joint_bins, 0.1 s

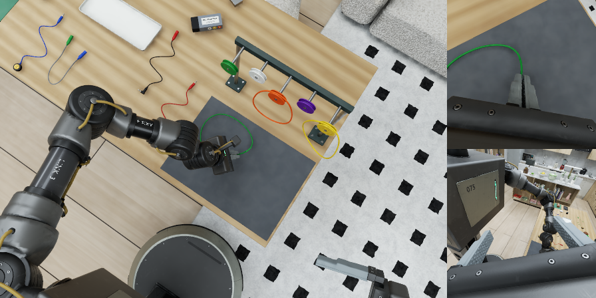R joints 65 57 -20 128 -56 52 -108, 342 -182 582, -27 92 -29, 86 36 36, 110. L joints 68 25 -109 92 -29 -31 -84, 554 86 49, 40 -33 -85, -69 -72 -4, 3. Torso joints 870. Camera 367 4 1166, 16 11 -98, 54 -84 0

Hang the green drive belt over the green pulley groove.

128 128 128 128 128 128 128 255 139 134 125 133 126 138 120 7 128
